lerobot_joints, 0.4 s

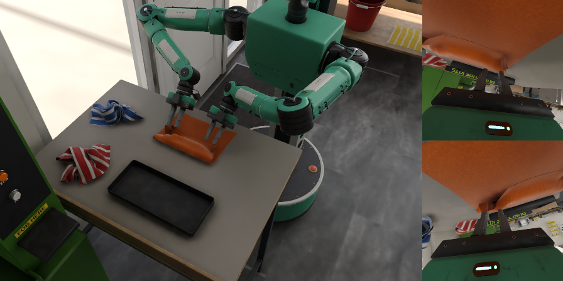R joints 76 72 -100 139 -162 58 -92, 513 -255 851, 77 17 -62, -11 98 14, 25. L joints 98 -1 -114 118 -139 94 -43, 494 -78 854, 79 0 -62, -11 98 -14, 25. Torso joints 537. Base. Camera 1279 500 1941, -54 -39 -75, -59 81 0
{"right_j1.pos": 76.4, "right_j2.pos": 71.6, "right_j3.pos": -99.5, "right_j4.pos": 139.5, "right_j5.pos": -162.0, "right_j6.pos": 57.8, "right_j7.pos": -91.9, "right_grip.pos": 23, "left_j1.pos": 97.6, "left_j2.pos": -0.5, "left_j3.pos": -114.2, "left_j4.pos": 118.1, "left_j5.pos": -139.0, "left_j6.pos": 94.4, "left_j7.pos": -43.0, "left_grip.pos": 23, "t1.pos": 537.2, "forward.pos": 0.0, "left.pos": 0.0, "turn_left.pos": 0.0}

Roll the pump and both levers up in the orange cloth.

{"right_j1.pos": 79.4, "right_j2.pos": 74.4, "right_j3.pos": -98.9, "right_j4.pos": 142.5, "right_j5.pos": -153.4, "right_j6.pos": 59.4, "right_j7.pos": -96.8, "right_grip.pos": 26, "left_j1.pos": 98.4, "left_j2.pos": 0.4, "left_j3.pos": -110.9, "left_j4.pos": 120.9, "left_j5.pos": -134.0, "left_j6.pos": 94.6, "left_j7.pos": -44.0, "left_grip.pos": 26, "t1.pos": 537.2, "forward.pos": 0.1, "left.pos": 0.0, "turn_left.pos": 0.0}
